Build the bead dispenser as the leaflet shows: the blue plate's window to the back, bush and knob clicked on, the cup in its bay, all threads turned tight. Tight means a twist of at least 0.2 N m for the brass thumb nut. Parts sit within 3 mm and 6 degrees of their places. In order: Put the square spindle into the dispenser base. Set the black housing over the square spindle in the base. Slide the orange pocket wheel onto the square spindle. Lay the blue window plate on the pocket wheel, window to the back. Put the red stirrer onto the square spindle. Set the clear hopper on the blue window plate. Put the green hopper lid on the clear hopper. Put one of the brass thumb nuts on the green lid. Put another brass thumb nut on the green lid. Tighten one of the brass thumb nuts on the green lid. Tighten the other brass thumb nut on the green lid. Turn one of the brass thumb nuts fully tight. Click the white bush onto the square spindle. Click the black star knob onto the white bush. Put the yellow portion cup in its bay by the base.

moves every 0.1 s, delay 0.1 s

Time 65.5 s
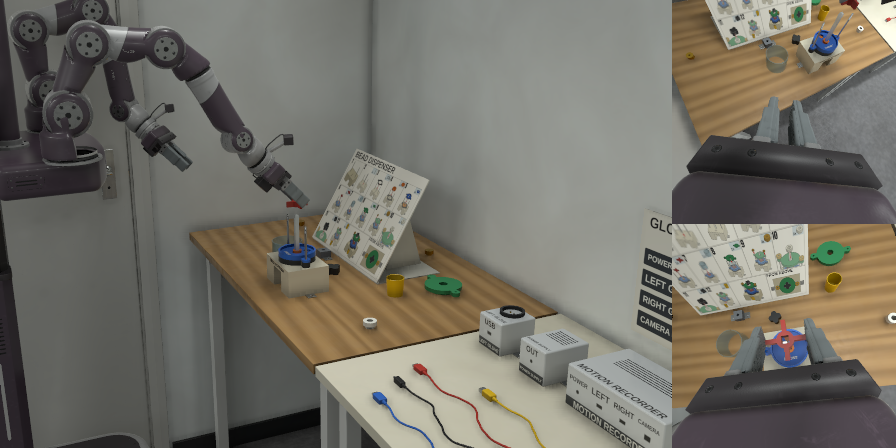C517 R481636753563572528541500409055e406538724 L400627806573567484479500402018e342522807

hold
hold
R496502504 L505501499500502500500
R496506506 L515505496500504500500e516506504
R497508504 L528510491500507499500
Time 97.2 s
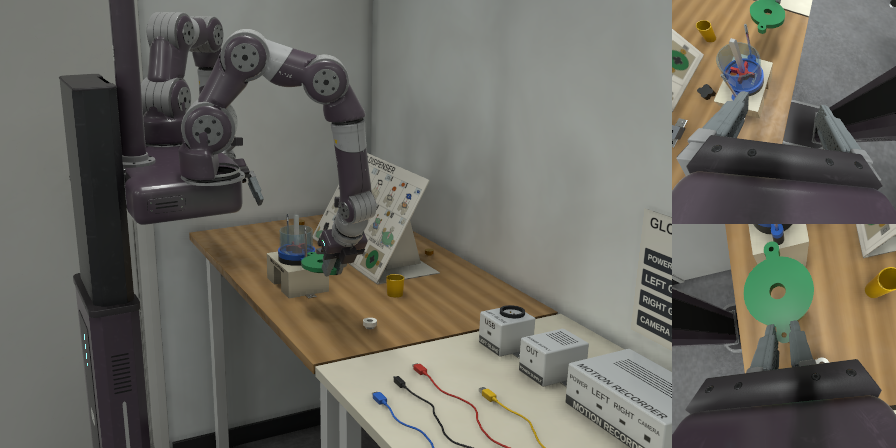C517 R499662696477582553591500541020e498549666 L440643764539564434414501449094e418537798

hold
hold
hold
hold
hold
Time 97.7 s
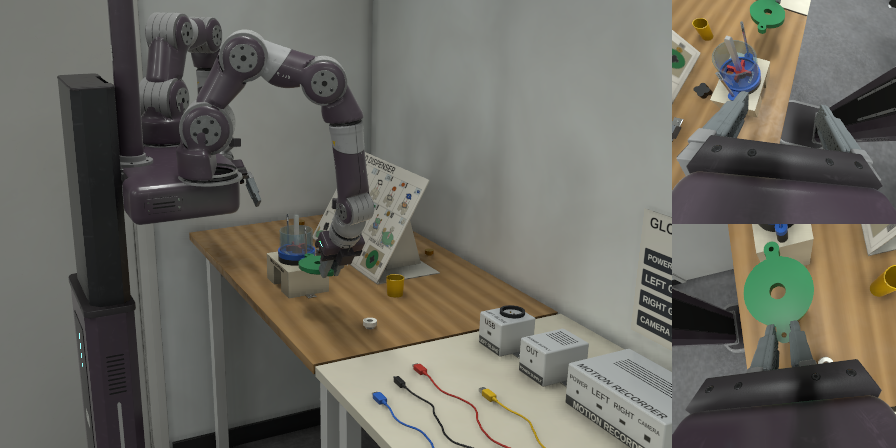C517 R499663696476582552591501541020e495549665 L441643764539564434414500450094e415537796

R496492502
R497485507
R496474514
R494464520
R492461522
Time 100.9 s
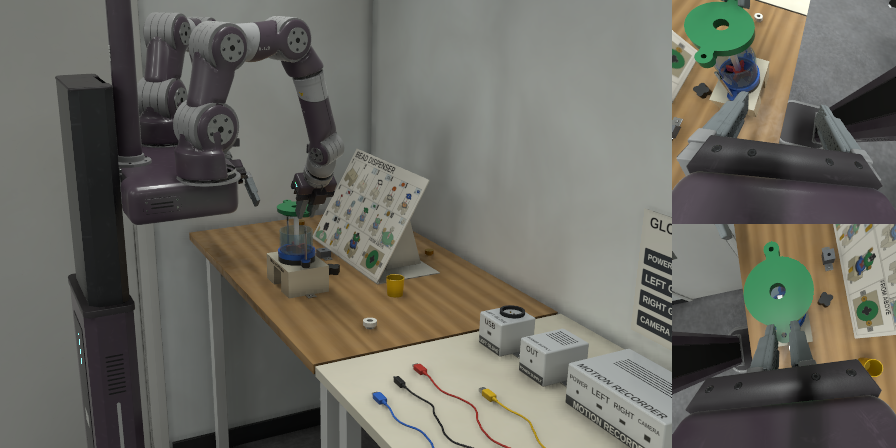C517 R484641741476582552591500541020e476531693 L440643764539564434414500450094e415537796

R500510498
R500511498
R499508498
R499505499
R500504499501500499500
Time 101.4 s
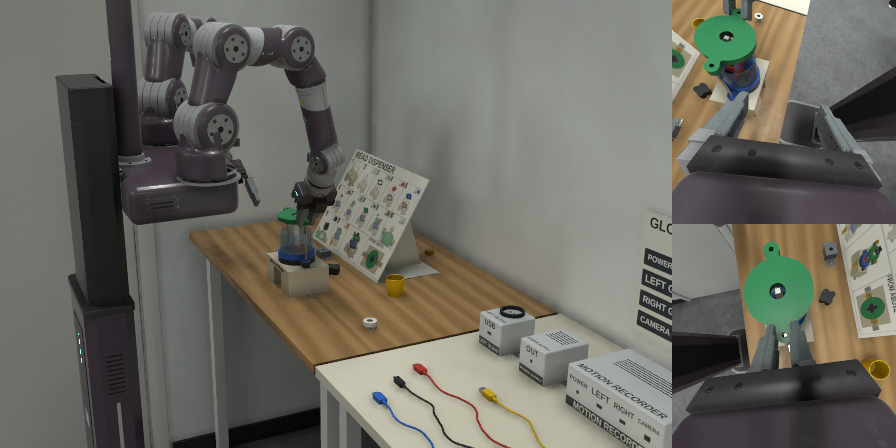C517 R484647741476581553591500541020e477535694 L440643764539564434414500450094e415537796

R499504499
R499504498
R500504498
R500503499
hold
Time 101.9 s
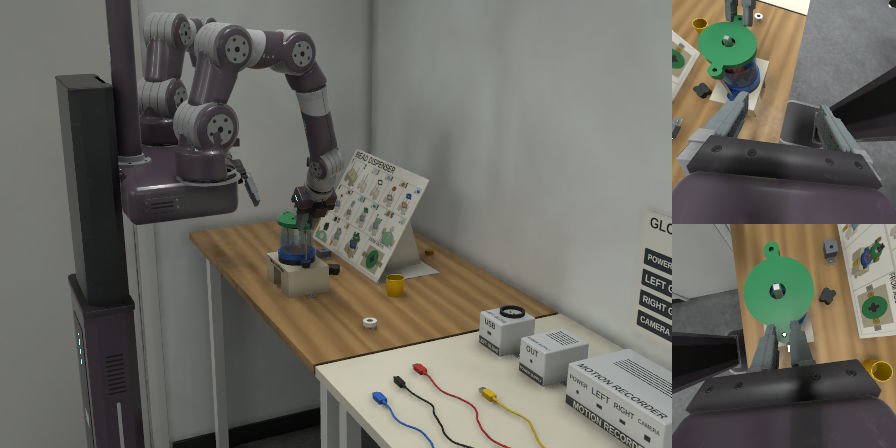C517 R484649741477581553591499541020e478538694 L440643764539564434414500450094e415537796

hold
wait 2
R499501499
R498503499
R499503499
R499503498
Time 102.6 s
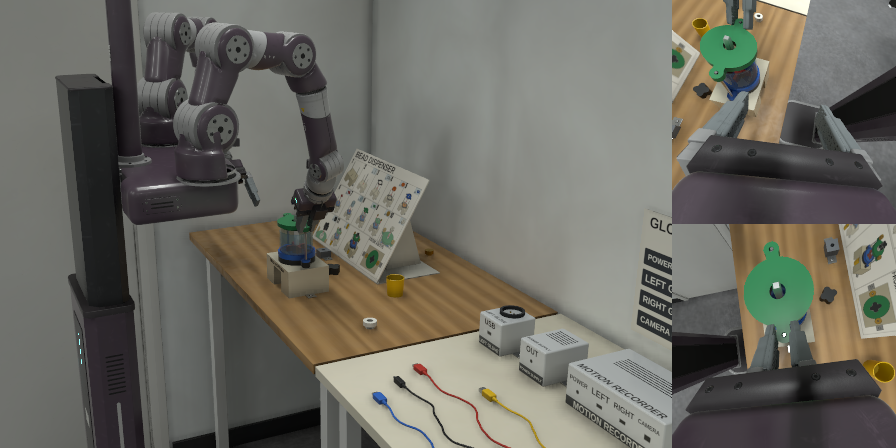C517 R484651741477581553591499541020e478539695 L440643764539564434414500450094e415537796

R499504498
R499504499
R499504499
R499505499
R499503499
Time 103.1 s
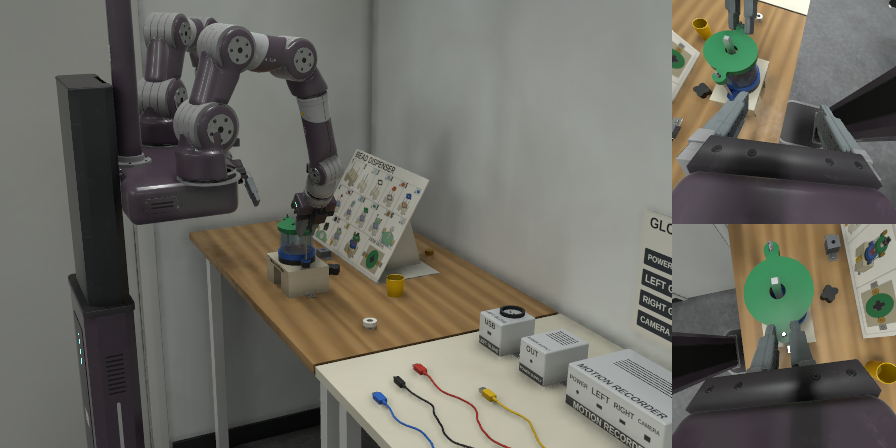C517 R484653741477581553591499541020e479541695 L440643764539564434414500450094e415537796

R499502499
hold
hold
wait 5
R499500499500500500516
hold
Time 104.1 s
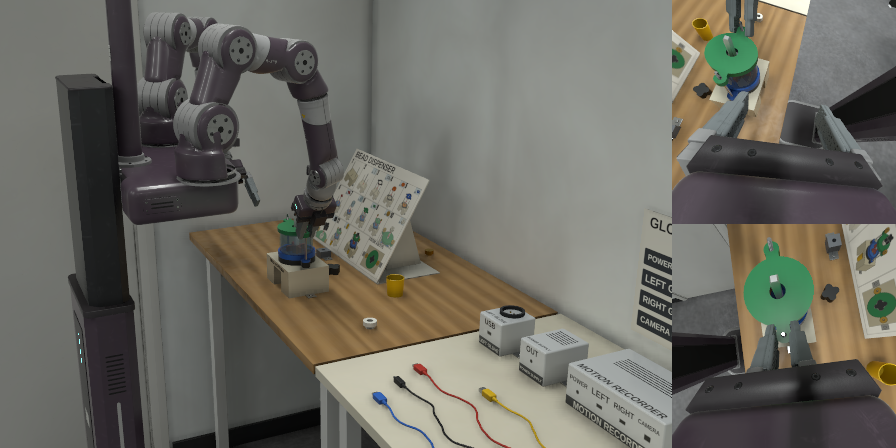C517 R484654741477581554591499541020e479543696 L440643764539564434414500450094e415537796

R500499499
hold
R500495499 L499496499
R499488499 L499490499
R500481498 L499483499
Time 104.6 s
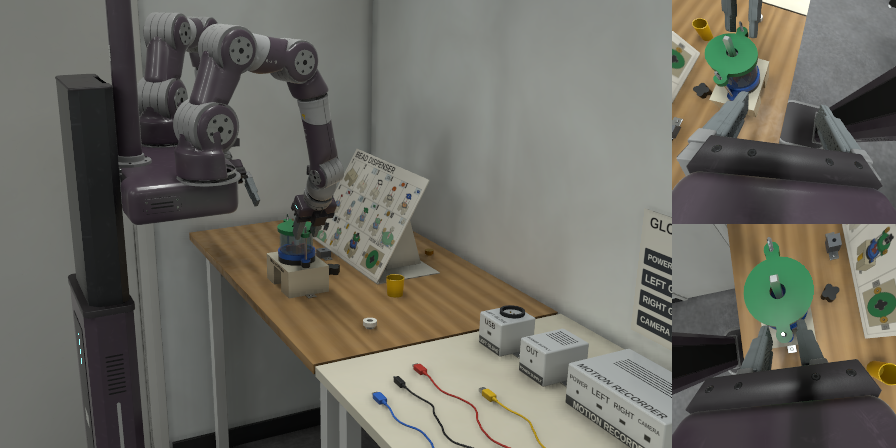C517 R484654741476581553591499541036e479542695 L440643764539564434414500450094e414537796

R500476497 L499478498
R503478495501501501500 L500479498
R507487492502503501500 L500485498
R513499488503505502500 L500491499
R517511484504506502500
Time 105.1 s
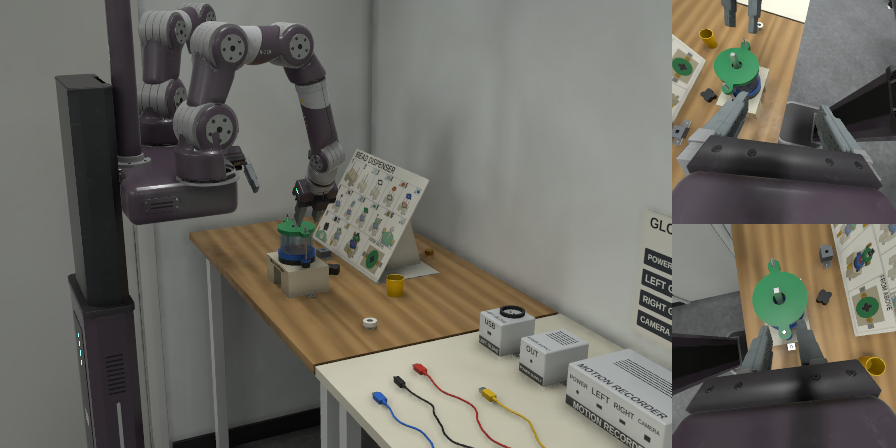C517 R485644739477580555592499539036e478534692 L440633763539564434414500449094e413528792

R519523481504507502500
R519533481505507502500
R519539482505507501500
R517541482504507500500
R515537484503506500500
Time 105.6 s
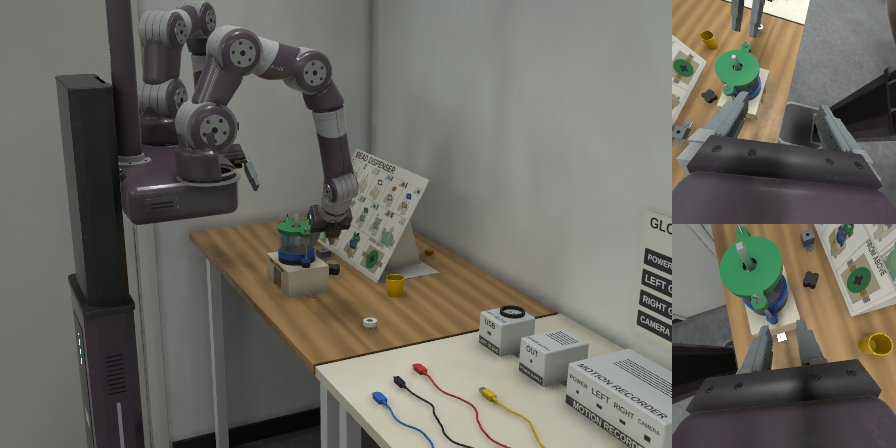C517 R495658730481574564596500528036e488549685 L440633764539564434414500450094e413527791

R512530487503505500500
R509521490502504500500
R506514493501503499500
R503507496
hold
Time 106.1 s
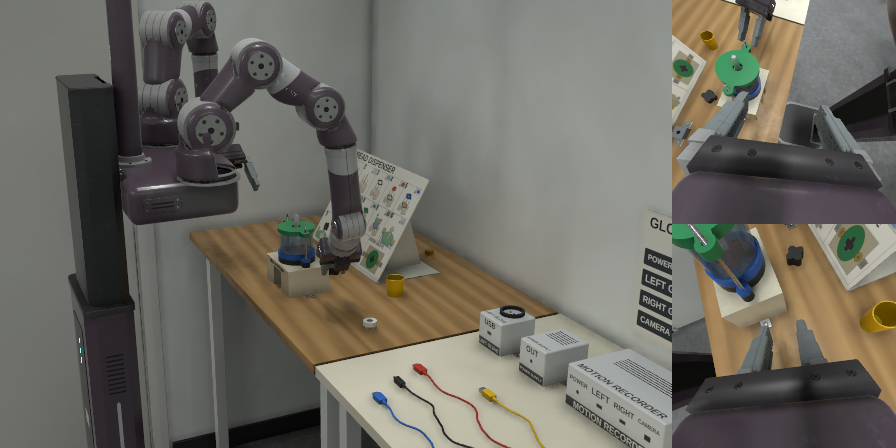C517 R501672724486571569598500521036e494565679 L440633763539564434414500450094e413527791

R499500500500500500500
hold
hold
R500499499 B503500500
B511500500
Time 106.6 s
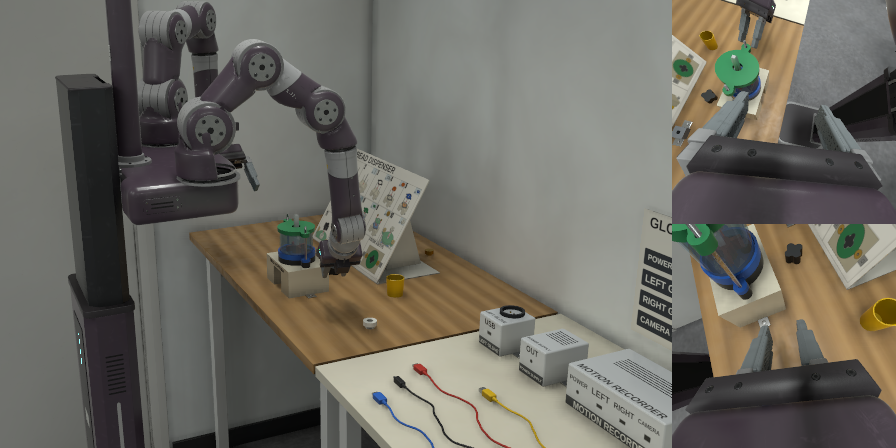C517 R502673724486571569598500520036e494565679 L440633764539564434414500450094e413528791

B522500500
B533499500
B543499500
B552499499
B557499499
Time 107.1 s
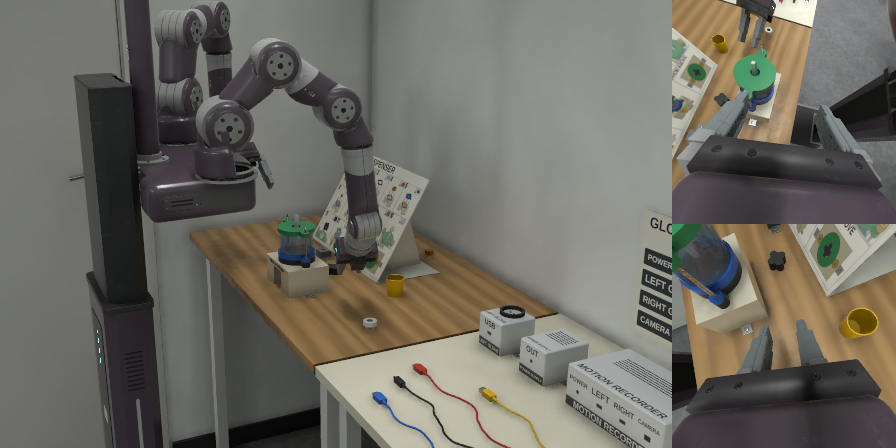C517 R514673729486571569598499520036e507565685 L452632769539564434414500450094e425528797

B560499500
B561499500
B560499499
B555500499
B548500500
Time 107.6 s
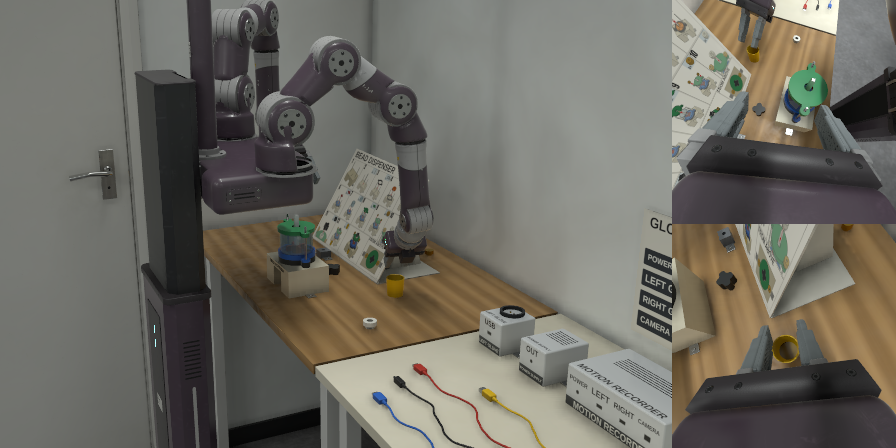C517 R541673741486571569598500520036e536565697 L479633781539564434414500450094e455527810

B540499500
B530499500
B519500500
hold
hold
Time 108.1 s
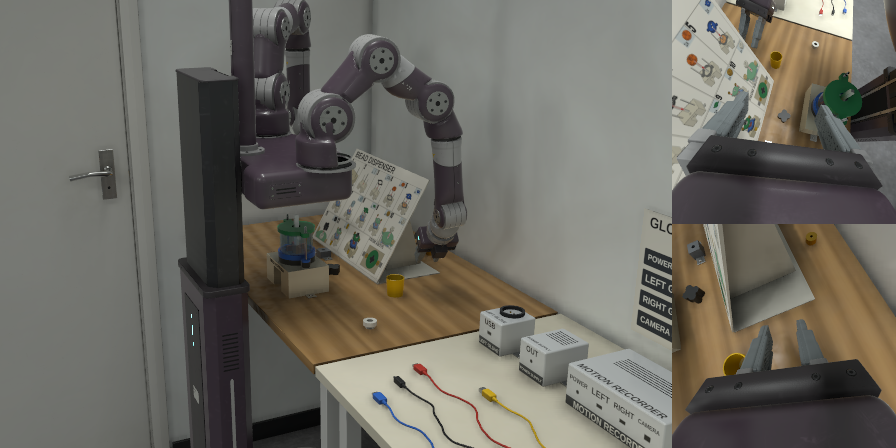C517 R561673750486571569598500520036e553565705 L499633790538564434413500450094e472527818

hold
hold
hold
hold
hold
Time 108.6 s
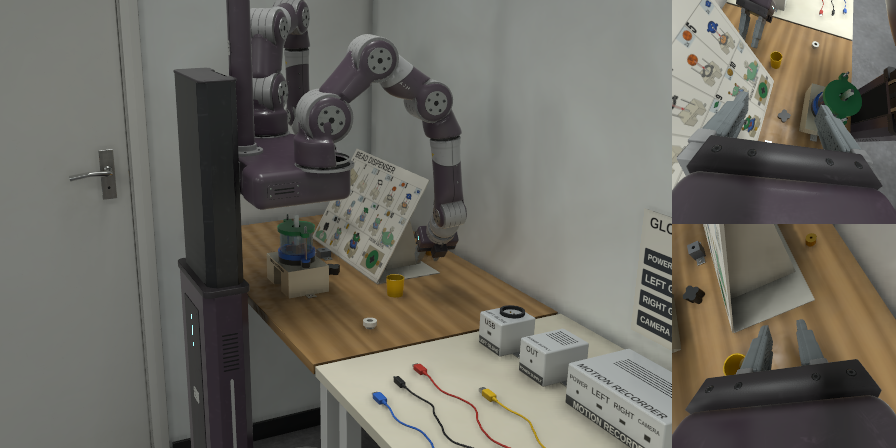C517 R561673750486571569598499520036e553565705 L499633790539564434413500450094e473528818

hold
R499499500500500500508
R505501504
R512503510
R522506519
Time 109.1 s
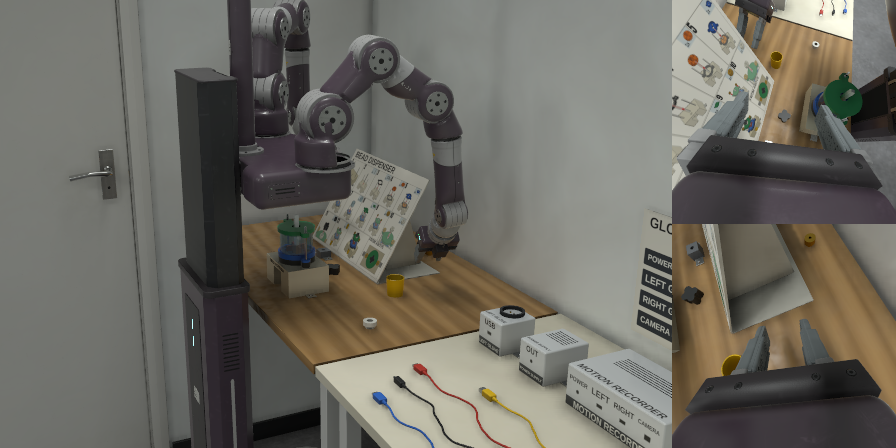C517 R562673751486571569598500520044e554566706 L499633790539564434413500450094e472527818

R531508527
R534509530
R534508530
R529507525
R524505520
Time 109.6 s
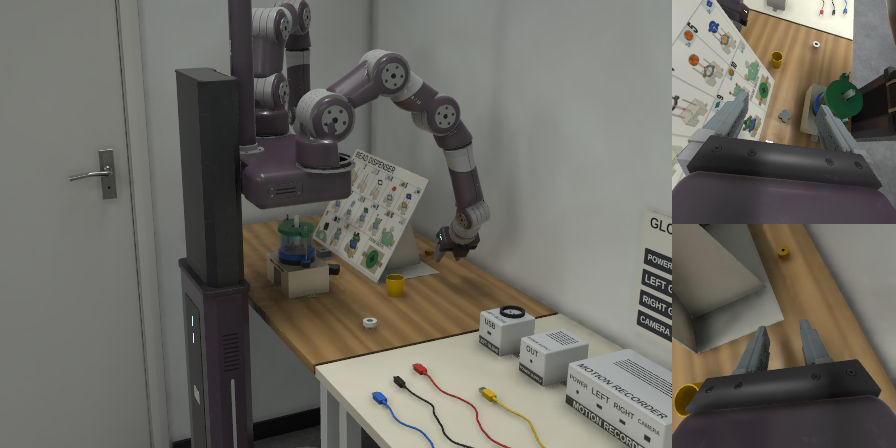C517 R578678765485571569598501521044e559575714 L499633790538564434414500450094e472527818

R516503513
R510501508
R504500503
hold
hold
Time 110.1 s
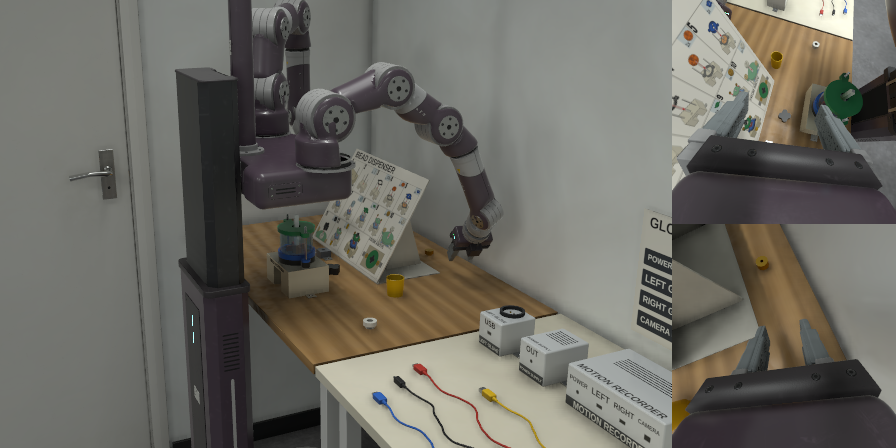C517 R586680772486571569598500520044e560581717 L499633790538564434413500450094e472527818

hold
hold
R497500507501499500500
R495501515502498501500
R492503524503497501500
R490503531503496500500
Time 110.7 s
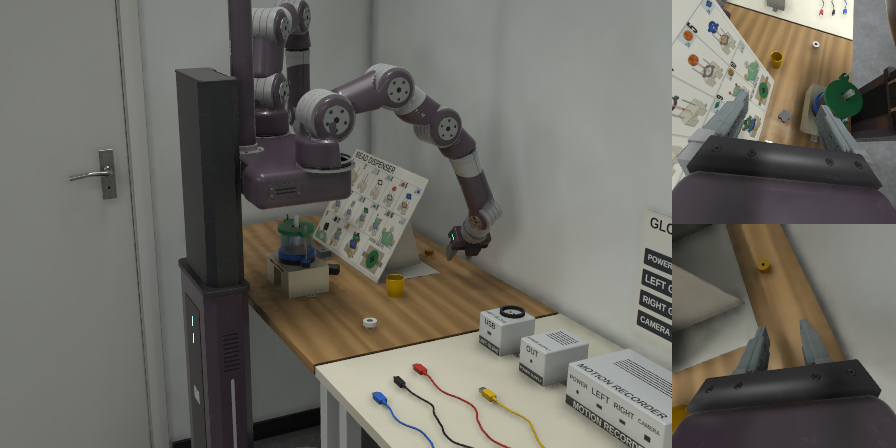C517 R585680775484570570598500522044e560582719 L499633790538564434413500450094e472527818

R487502534503496500500
R486501534504496501500
R484501533505496501500
R483500531504496501500
R485498527504497501500
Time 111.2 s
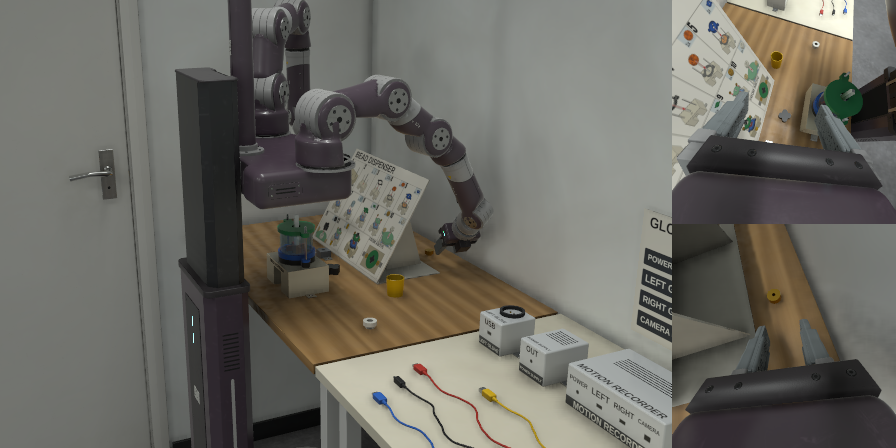C517 R578682793478565572596500529044e556590728 L499633790538564434413500450094e472527818

R487498522504498501500
R491498514
R494498508502499500500
R497499503
hold
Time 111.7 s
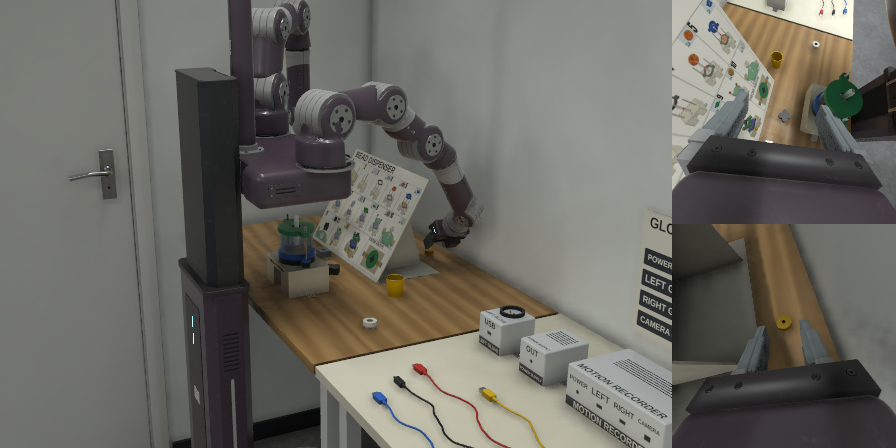C517 R573682804474562574594500533044e552595732 L499633790538564434413500450094e472527818

hold
hold
hold
R498501503
R496504508
R494507513
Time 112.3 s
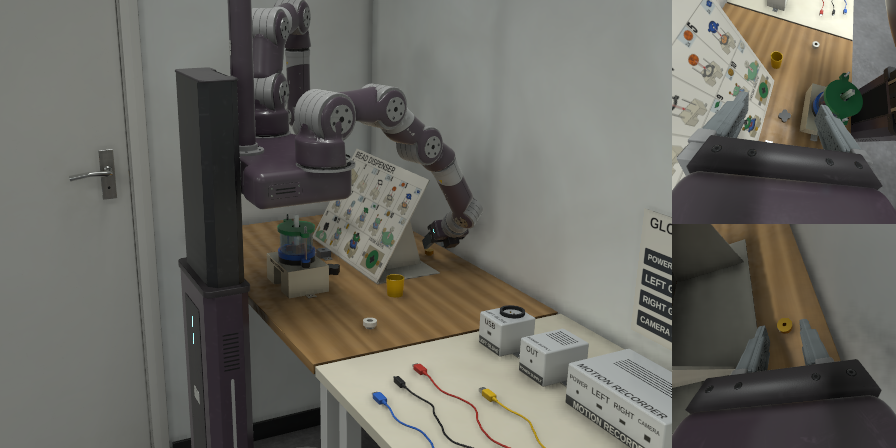C517 R572683806474561575594500533044e552596733 L499633790538564434413500450094e472527818

R494509514499500500500
R494510512
R496511509
R497509505
R498505502
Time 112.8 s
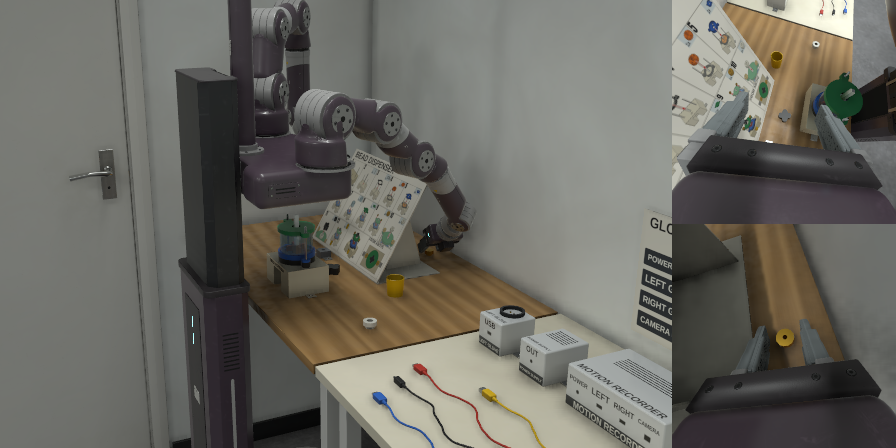C517 R570688812473562574594501534044e548605735 L499633790538564434413500450094e472527818

R499502500
hold
R500499499
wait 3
R499499499500500500460
R499499499500500500460
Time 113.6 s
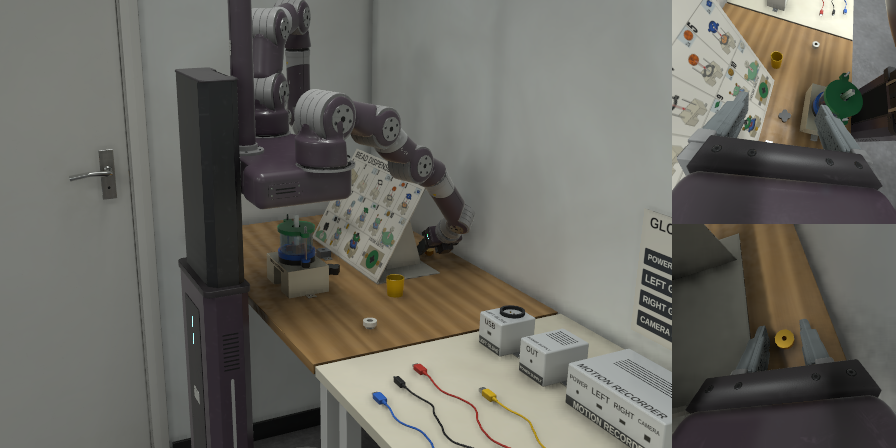C517 R570689813474562574594500533044e547608735 L499633790538564434413500450094e472527818

R499499499500500500460
R500499498501500500490
R500495497501500499490
R501488494500500500490
R505482486
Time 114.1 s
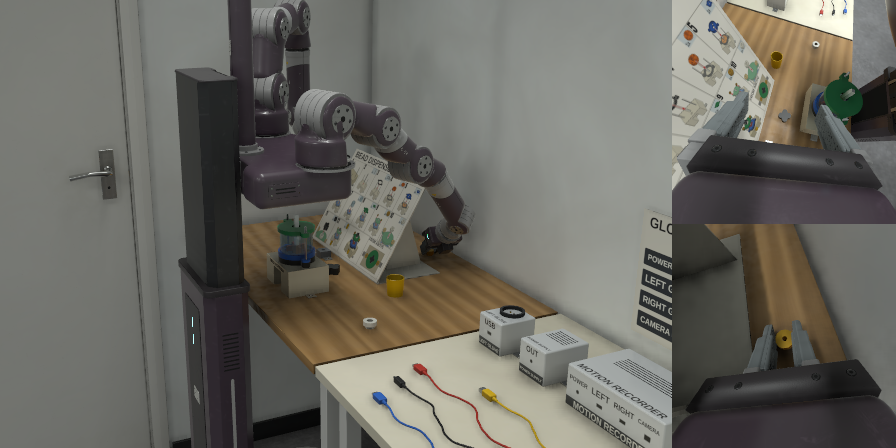C517 R569689813474562574594500533025e547607735 L499633790538564434413500450094e472527818

R509479474499500500500
R513481465499501499500
R516487461497502499500
R518492460496502499500
R518493459496503499500
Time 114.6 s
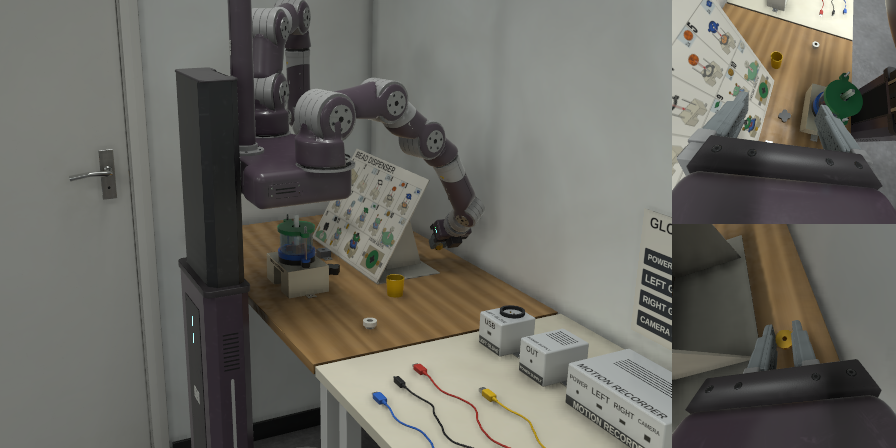C517 R575681799477563574595499531024e554591730 L499633790538564433413500450094e472528818

R516492458497504499500
R512489458498504500500
R509487459498504500500
R507486459498504500500
R506487464499504500500
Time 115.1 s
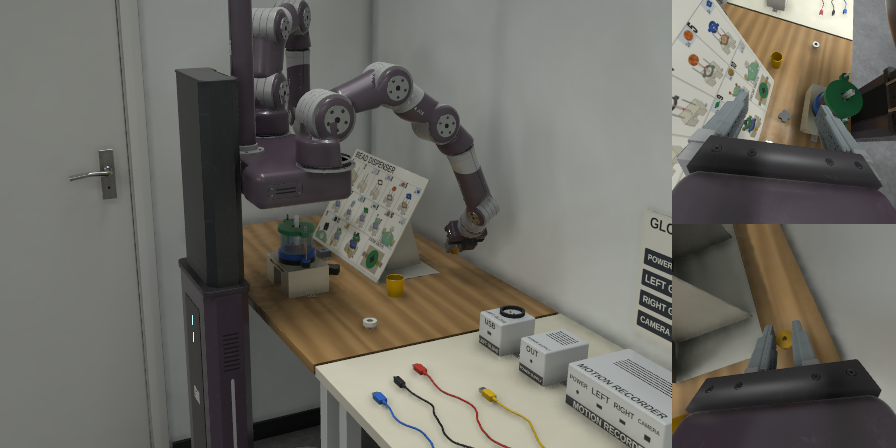C517 R583676777483567572597499523024e559579719 L499633790538564433413500450094e472528818

R505489471499503500500
R504492478499502501500
R502495485
R501497492500501500500
hold
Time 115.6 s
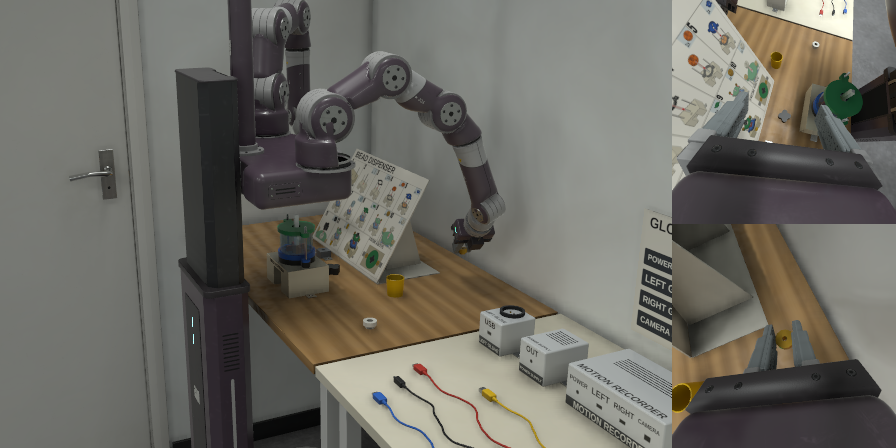C517 R585671763487568572598500518024e561572711 L499633790538564434413500450094e472528818

hold
R499499499
hold
R500499499
hold
B497500500
B487500500
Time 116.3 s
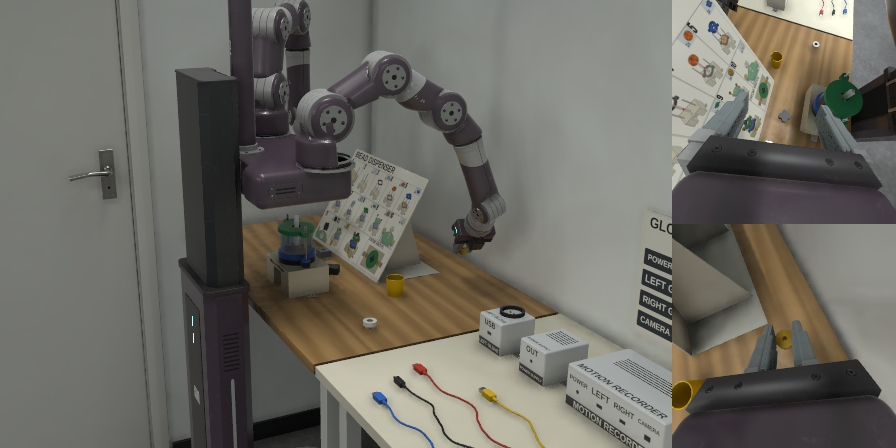C517 R586671762487568572598500518024e562571710 L499633790538564434413500450094e472527818

B473500500
B460501500
B450501500
B443501500
B439501500
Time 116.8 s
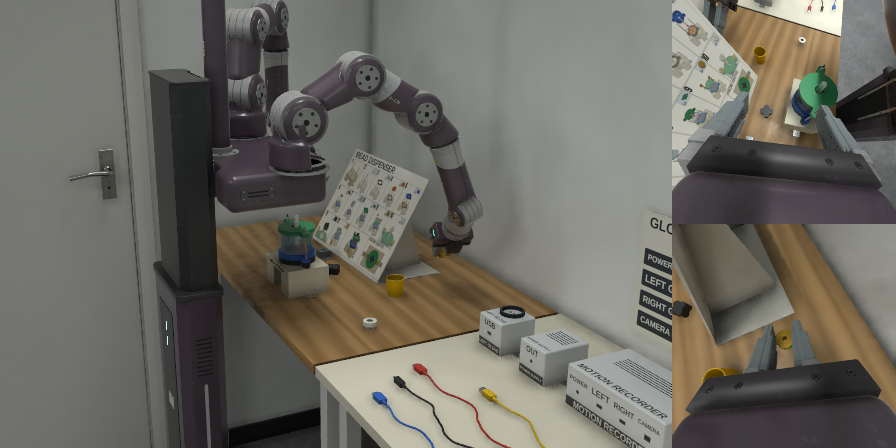C517 R568671754487568572598499518024e547571703 L481632782539564434413500450094e457527811

B439501500
B444501500
B451501500
B461500500
B473500500
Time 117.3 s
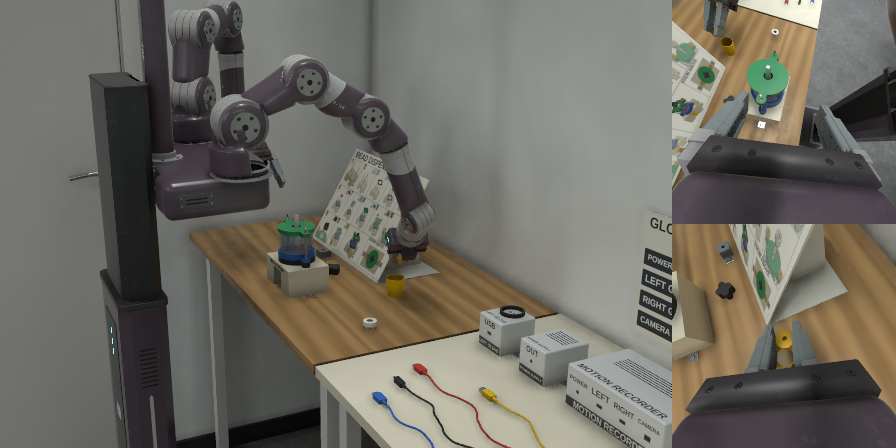C517 R540671742488568572598499518024e519572691 L454632770539564434413500450094e430528799

B487500501
hold
hold
hold
hold
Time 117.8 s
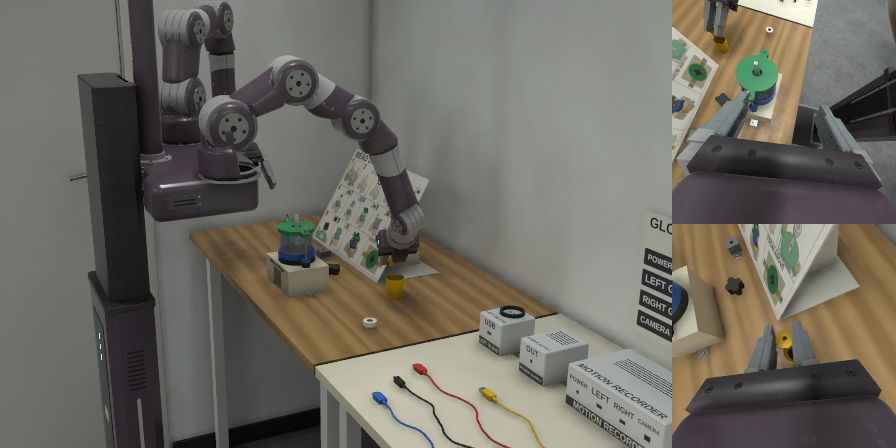C517 R537671741487568572598500518024e512572688 L451633768538564434414500450094e423528796

hold
hold
hold
hold
hold
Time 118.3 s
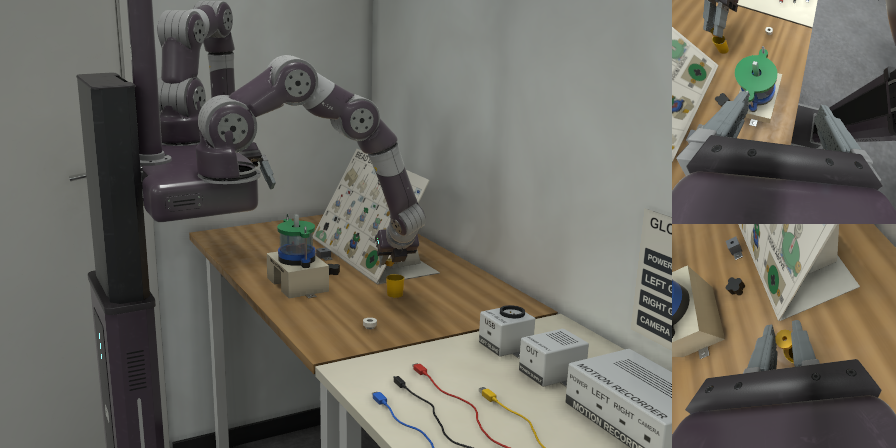C517 R536671741487568572598500518024e512571688 L450633768539564434414500450094e423527796

R492494499 L498503500500497500500
R482488499501499500500 L497508502500493500500
R469479500502497501500 L496514505500488500500
R460472501502496501500 L495519508500485500500
R454469501502495501500 L495522509501483500500
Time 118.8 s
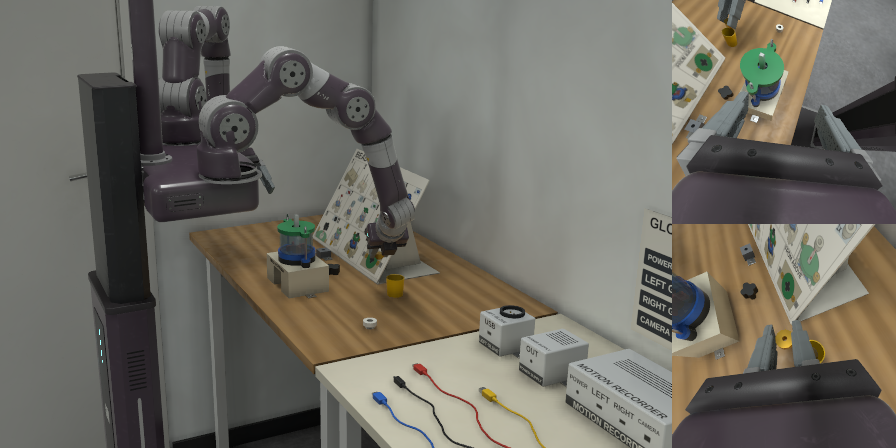C517 R528665741486567573598499520024e510565689 L449637770547564439421500439094e420531798

R451468501502495501500 L495522509501482500500
R451467501503495502500 L496519507501484500500
R451467501503495502500 L496515506501488500500
R452469500503495502500 L498510504501492501500
R454472500503495502500 L499506502501494501500
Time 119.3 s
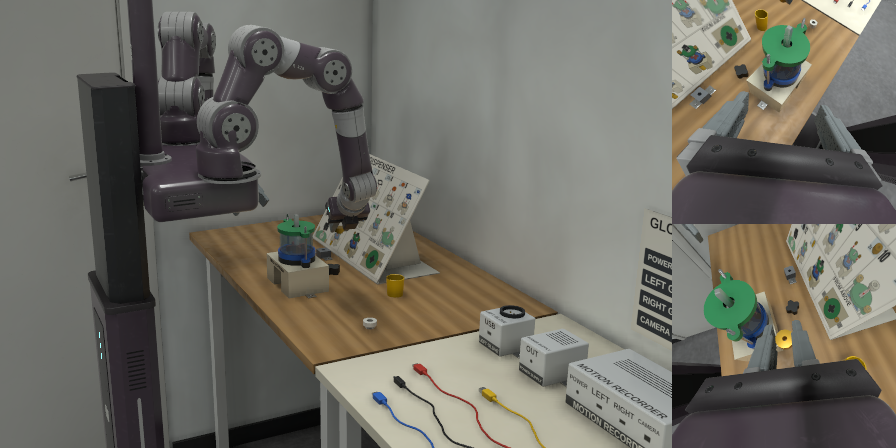C517 R505650742481565574597499526024e497547690 L448647774561564453439500421094e411541802

R459483500502495502500 L499502500
R466493500502496501500
R476501500 L500499499500500500500
R487504499501499501500
R494503499
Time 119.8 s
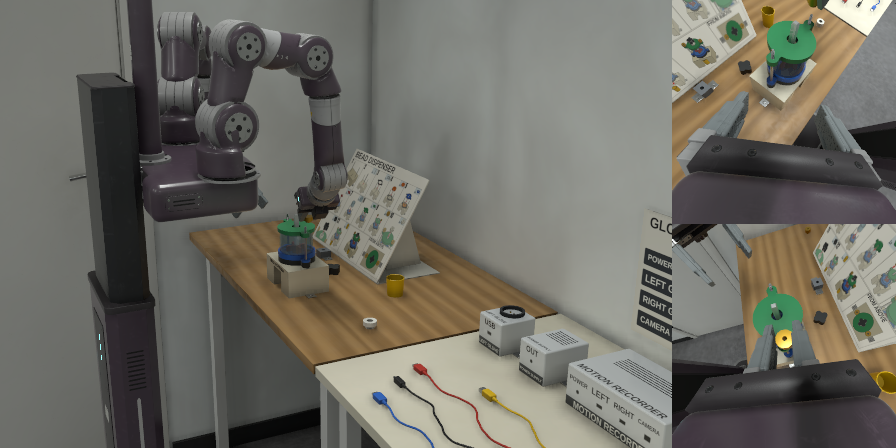C517 R484643743475562574595500532024e488540691 L447649775563564456443500418094e410543802

R498501499
hold
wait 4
R499500499
R498501500500499499500
R499502500
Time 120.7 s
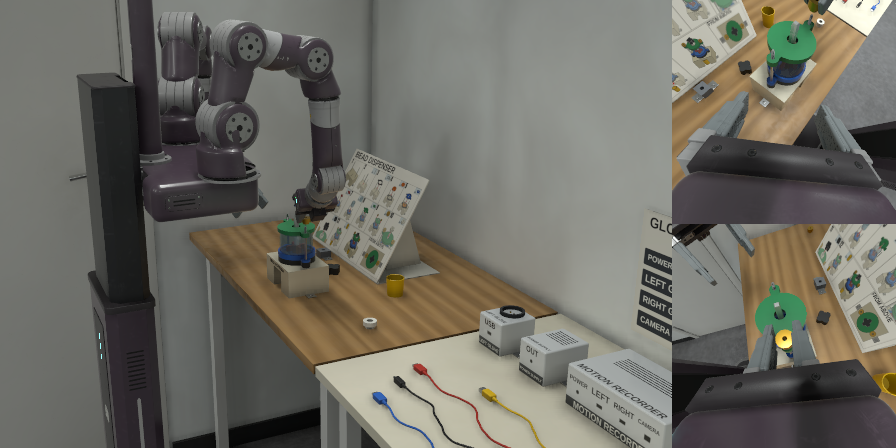C517 R484644743474562574595500533024e487541692 L447649775563564456443500418094e410543802

R500503499
R500503499
R499503499
R499504499
R499504498
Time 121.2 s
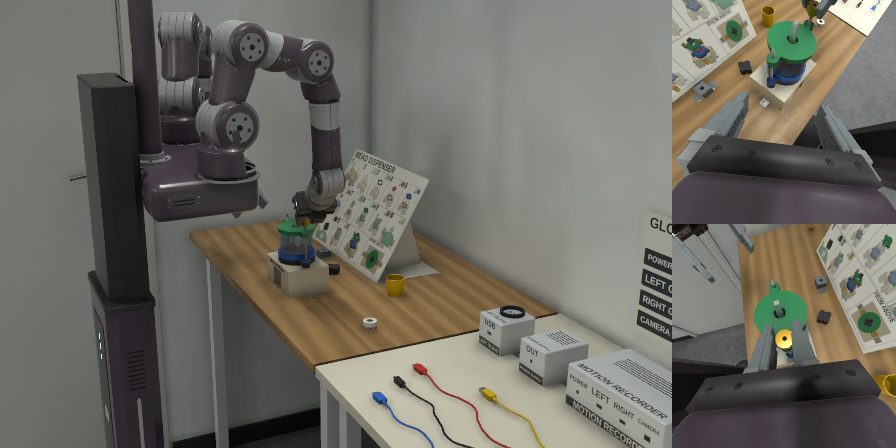C517 R483646743474562574594499534024e488543693 L447649775563564456443500418094e410543802

R500503499
hold
hold
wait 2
R499502499
R499505499
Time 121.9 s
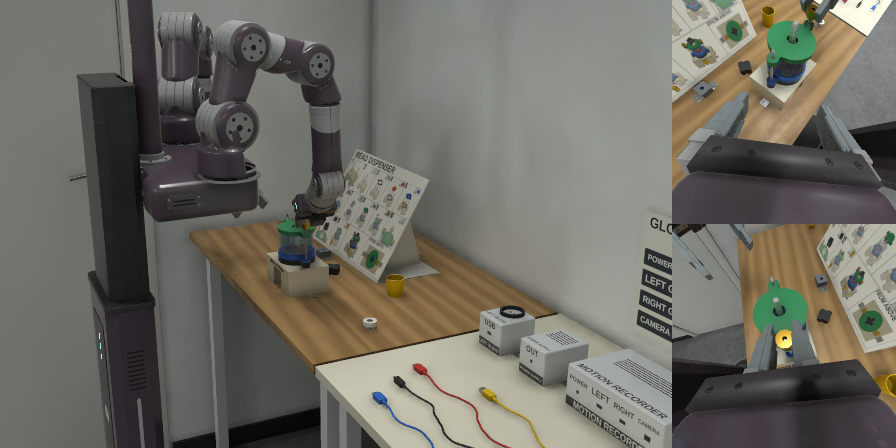C517 R483647743474562574594499533024e488544693 L447649775563564456443500418094e410543802

R500505499
R500503499
hold
hold
hold
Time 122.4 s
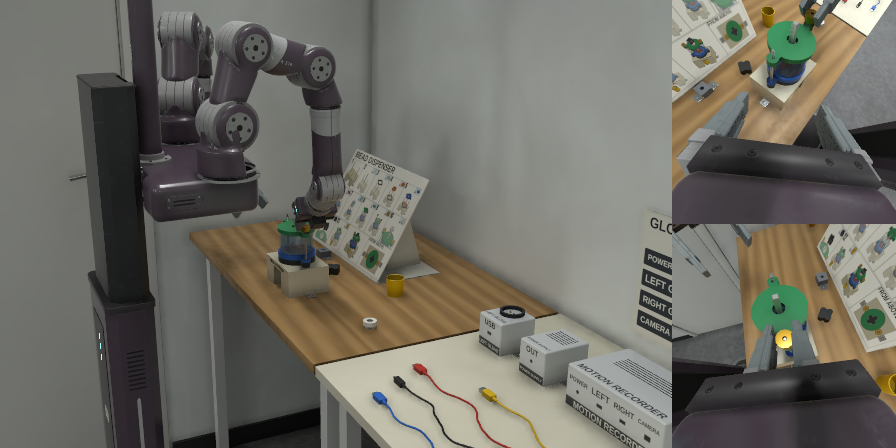C517 R483649743474562574594500533024e489546693 L447649775563564456443500418094e410543802

hold
hold
R500501499500500500520 L499500500500500500460
L499500500500500500460
L500499499500500500461
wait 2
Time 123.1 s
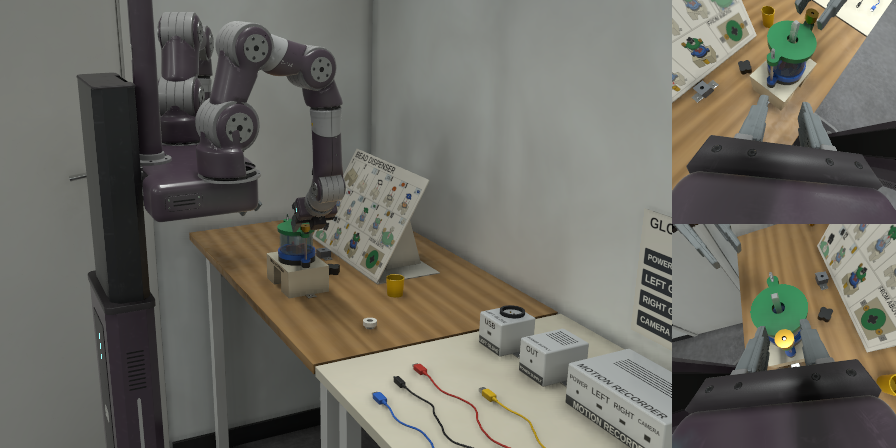C517 R483649743474562574594500533044e489546693 L447649775563564456443500418044e410543803

hold
R500495499 L501501503500499500500
R500489499 L503503511500496500500
R502484501500501500500 L505506523501492501500
R506482502500502500500 L508510537501487501500
R514485505500503500500 L511513547501483501500
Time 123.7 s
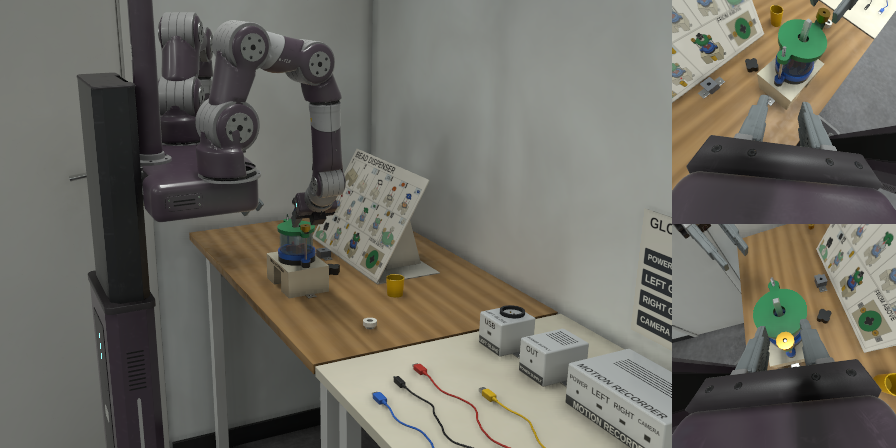C517 R484646743474562574594500533044e488542692 L448650778565564459446500416044e410544804

R525491509500505500500 L512513552501482501500
R535498512500507500500 L512514553501482502500
R543505514499508500500 L512514554501481502500
R545509515499509500500 L512514553502481502500
R544512515499510499500 L512514554502481502500
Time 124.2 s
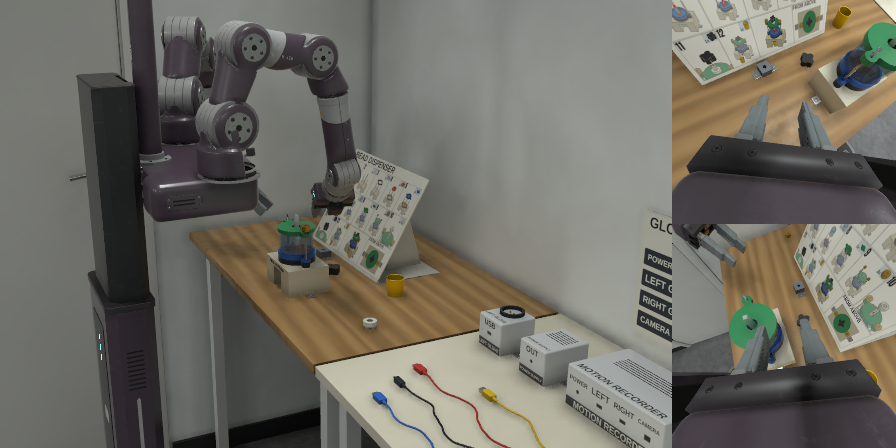C517 R496642747481562576597500525044e491541693 L454658805572566480474499404044e412551809

R539512513499509499500 L511514553501481501500
R531510510499507499500 L510513554501481501500
R523507506499505499500 L510513554501481502500
R515504503500504499500 L510513553501481502500
R508502501 L510513552501480502500
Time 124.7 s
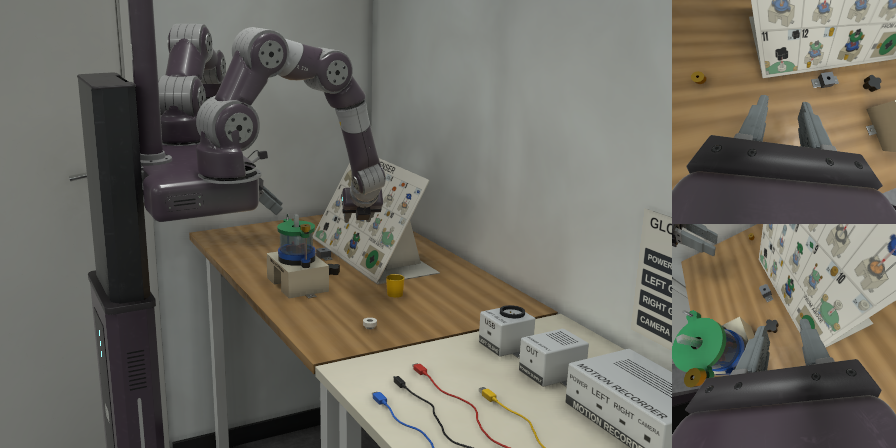C517 R518648755492564576599500510044e498548696 L462667837572569507510499401044e416560814

R503500500500501500500 L509513552501480502500
R500499499 L509513552501481502500
L509513551501482502500
L507511546501483501500
L506508537501486501500
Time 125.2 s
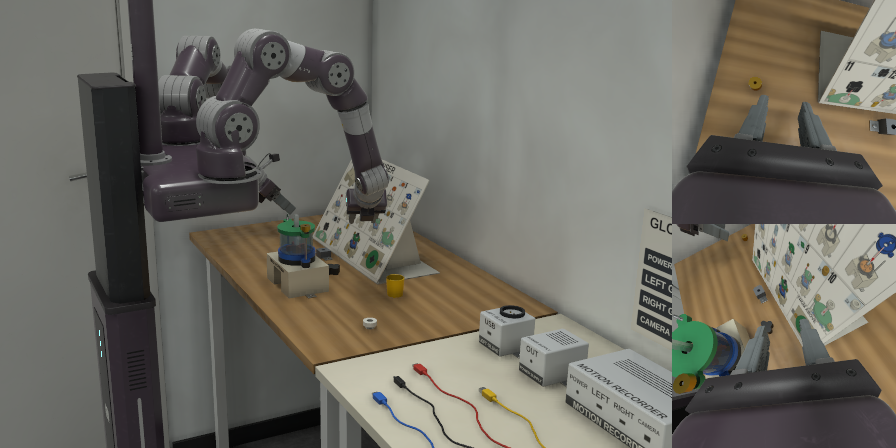C517 R520649756494564576600500508044e498549696 L467675865564571530543499410044e423571818

L504505527500490501500
L502503517500493501500
L501501509501496501500
hold
L500499499501499500500
